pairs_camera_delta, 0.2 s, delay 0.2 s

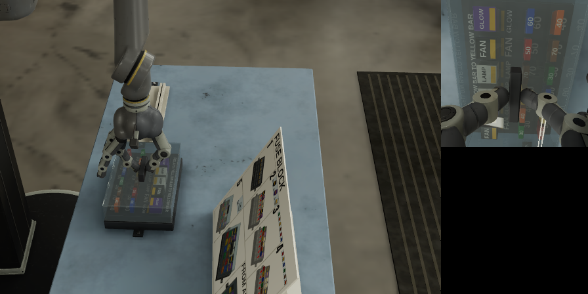R -187 41 1627, 0 77 64, -100 -4 4, 12, tips 0 -19 175, 30 95 176, 0 17 178, -30 94 176. Camera 2027, 0 -77 -64

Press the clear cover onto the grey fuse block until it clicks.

position x=-5 y=-39 z=-26 grip=+17 thumb thumb_x=+0 thumb_y=-10 thumb_z=+1 index index_x=+0 index_y=+18 index_z=-10 middle middle_x=+0 middle_y=+10 middle_z=+0 ring ring_x=+0 ring_y=+20 ring_z=-11
